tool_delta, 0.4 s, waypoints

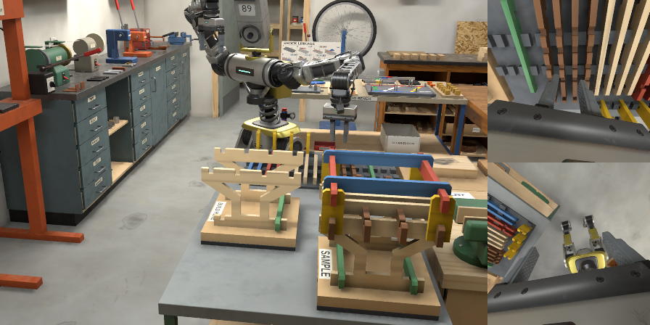R -130 256 2186, 0 100 0, -68 0 73, 110. L 345 522 1809, 4 100 6, -92 2 39, 33. Base. Camera 661, 0 32 95, 100 -1 0

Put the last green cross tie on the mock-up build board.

R500500500 L448393567497506470500 B500500500
